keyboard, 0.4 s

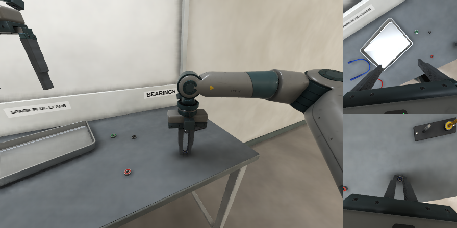R 53 349 376, 0 100 0, 100 0 8, 22. L -409 83 337, 0 100 0, 100 0 8, 128. Base. Camera 368, 0 45 89, 100 0 0

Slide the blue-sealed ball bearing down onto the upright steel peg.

R> d3 r39 w13 x22
